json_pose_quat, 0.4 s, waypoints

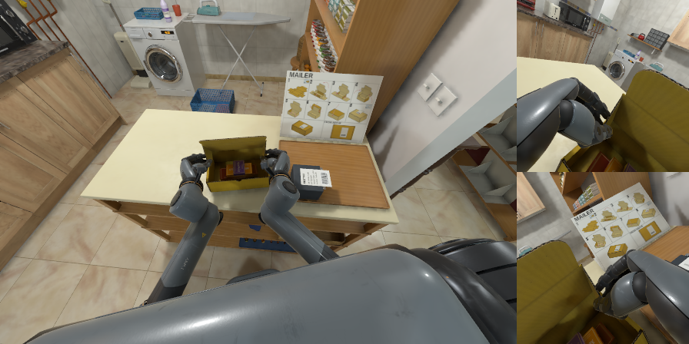R 518 -127 992, 77 42 -48, 48 -88 0, 7, tips 16 36 124, 25 62 126, 6 55 125, -14 62 120. L 542 88 994, 67 -56 -48, -65 -76 -1, 6, tips 16 -36 124, 25 -62 126, 6 -56 125, -14 -59 120. Base. Head -12 55. Camera 119 -15 1479, 56 -12 -82, -21 -98 0
{"right": {"position": [0.518, -0.127, 0.992], "rotation": [0.126, -0.832, -0.215, -0.496], "gripper": 0.007, "thumb": [0.016, 0.036, 0.124], "index": [0.025, 0.062, 0.126], "middle": [0.006, 0.055, 0.125], "ring": [-0.014, 0.062, 0.120]}, "left": {"position": [0.542, 0.088, 0.994], "rotation": [0.170, 0.806, -0.299, 0.482], "gripper": 0.006, "thumb": [0.016, -0.036, 0.124], "index": [0.025, -0.062, 0.126], "middle": [0.006, -0.056, 0.125], "ring": [-0.014, -0.059, 0.120]}, "base": [0.000, 0.000, 0.000], "head": [-0.209, 0.959]}

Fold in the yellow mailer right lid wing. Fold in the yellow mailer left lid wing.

{"right": {"position": [0.506, -0.133, 0.972], "rotation": [0.150, -0.812, -0.235, -0.512], "gripper": 0.000, "thumb": [0.016, 0.047, 0.121], "index": [0.024, 0.048, 0.122], "middle": [0.006, 0.053, 0.124], "ring": [-0.014, 0.062, 0.121]}, "left": {"position": [0.533, 0.094, 0.974], "rotation": [0.197, 0.786, -0.314, 0.494], "gripper": 0.000, "thumb": [0.017, -0.045, 0.120], "index": [0.024, -0.047, 0.122], "middle": [0.006, -0.054, 0.124]}, "head": [-0.212, 0.957]}
